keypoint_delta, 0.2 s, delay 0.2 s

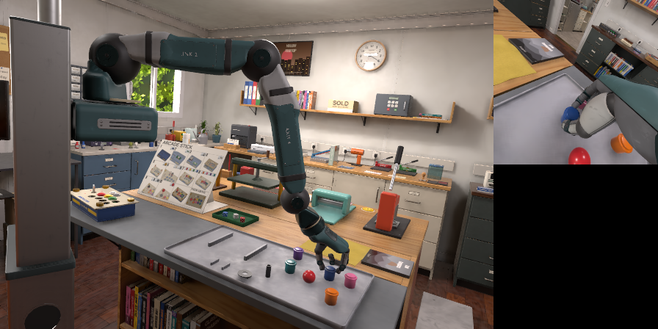R 273 412 850, 7 97 25, 96 0 -29, 16, tips 16 25 124, 15 68 125, 6 44 72. Base. Camera 452, 1 16 99, 100 -9 0

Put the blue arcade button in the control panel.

R500484500515500496485500504t501509499i501491498m500500495 B500500500
